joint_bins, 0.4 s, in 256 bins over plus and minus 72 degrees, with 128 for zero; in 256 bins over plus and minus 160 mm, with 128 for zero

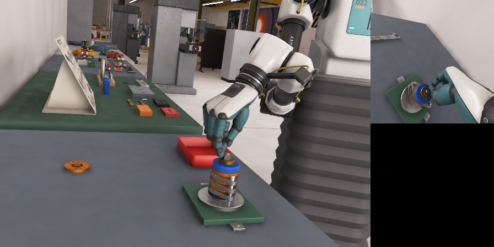R joints 19 4 98 -21 -87 36, 508 -324 117, 0 -1 -100, 75 -66 1, 0, tips 11 53 117, 17 55 124, 6 44 66, -10 42 59, -21 41 54. Torso joints 414. Base. Camera 1172 -292 333, -95 -17 -25, -20 97 11

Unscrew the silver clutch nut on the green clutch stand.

128 128 128 128 128 128 27 126 99 137 124 158 139 128 128 133 129 126 131 128 126 132 128 128 128 128
